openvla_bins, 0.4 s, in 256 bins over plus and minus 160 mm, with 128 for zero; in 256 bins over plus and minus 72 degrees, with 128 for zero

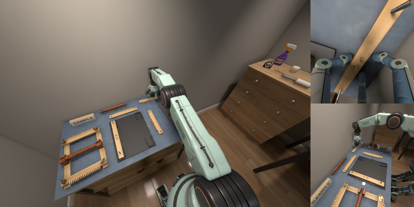R -10 -61 983, 0 65 76, -33 -72 61, 54, tips 0 -35 147, 30 17 147, -31 17 147. Base. Camera 710, 0 -67 -74

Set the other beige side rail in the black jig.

128 131 132 128 128 128 95 128 130 128 126 127 128 129 127 128 128 128 128
